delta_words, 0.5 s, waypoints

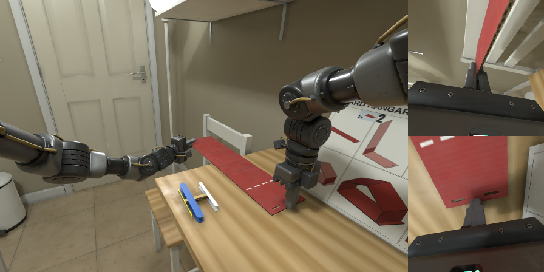R 230 359 427, 0 100 1, 88 0 47, 0. L -47 374 855, 57 0 82, 0 100 0, 2. Camera 374, 0 37 93, 100 -1 0

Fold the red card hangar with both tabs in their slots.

R right 1 down 11 tipaway 0 open 1 L right 2 up 8 away 3 tipaway 1 tipleft 1 close 2
